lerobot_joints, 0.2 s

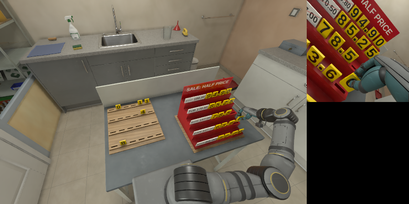R joints 110 98 106 62 -69 71 -54, 302 -502 132, 16 0 -99, 99 0 16, 3, tips 13 31 104, 18 46 105, 3 46 105. Torso joints 539. Base. Head -17 46. Camera 16 134 733, 67 -20 -72, -28 -96 0
{"j1.pos": 110.1, "j2.pos": 98.0, "j3.pos": 106.3, "j4.pos": 61.6, "j5.pos": -68.9, "j6.pos": 71.2, "j7.pos": -54.0, "grip.pos": 3, "thumb_x.pos": 13.0, "thumb_y.pos": 30.7, "thumb_z.pos": 104.3, "index_x.pos": 18.0, "index_y.pos": 45.9, "index_z.pos": 105.2, "middle_x.pos": 3.2, "middle_y.pos": 45.7, "middle_z.pos": 105.4, "t1.pos": 539.5, "forward.pos": 0.0, "left.pos": 0.0, "turn_left.pos": 0.0, "pan.pos": -16.5, "tilt.pos": 45.8}

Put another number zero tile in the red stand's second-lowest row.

{"j1.pos": 109.0, "j2.pos": 98.3, "j3.pos": 105.8, "j4.pos": 60.0, "j5.pos": -68.7, "j6.pos": 72.0, "j7.pos": -55.9, "grip.pos": 1, "thumb_x.pos": 13.0, "thumb_y.pos": 36.6, "thumb_z.pos": 102.5, "index_x.pos": 17.7, "index_y.pos": 43.4, "index_z.pos": 104.4, "middle_x.pos": 3.4, "middle_y.pos": 44.0, "middle_z.pos": 104.4, "t1.pos": 539.4, "forward.pos": 0.0, "left.pos": -0.1, "turn_left.pos": 0.0, "pan.pos": -16.6, "tilt.pos": 45.8}
